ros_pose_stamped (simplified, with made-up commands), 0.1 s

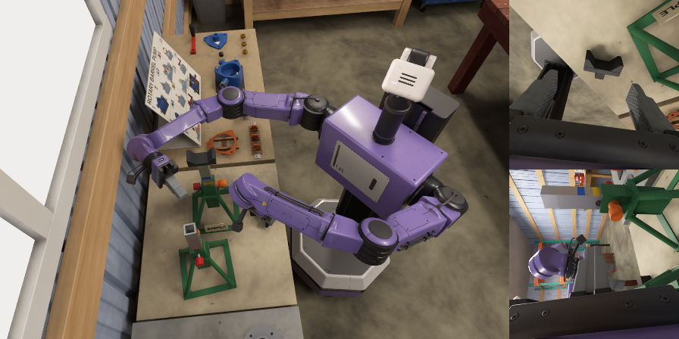R 595 -293 239, 0 99 -14, 24 -13 -96, 0. L 431 -131 142, -23 -5 -97, 16 -99 1, 94. Base. Camera 743 238 1114, -35 -43 -83, -75 66 -3
right_pose: {position: {x: 0.5953, y: -0.2925, z: 0.2390}, orientation: {x: -0.749, y: -0.091, z: -0.077, w: 0.652}}
right_gripper: {position: 0.0000}
left_pose: {position: {x: 0.4314, y: -0.1312, z: 0.1417}, orientation: {x: 0.990, y: 0.077, z: -0.119, w: 0.016}}
left_gripper: {position: 0.0937}
base: {forward: 0.0000, left: 0.0000, turn_left: 0.000}

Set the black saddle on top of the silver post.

right_pose: {position: {x: 0.5951, y: -0.2948, z: 0.2458}, orientation: {x: -0.749, y: -0.091, z: -0.077, w: 0.652}}
left_pose: {position: {x: 0.4190, y: -0.1566, z: 0.1075}, orientation: {x: 0.990, y: 0.069, z: -0.122, w: 0.009}}
base: {forward: 0.0001, left: 0.0000, turn_left: 0.000}
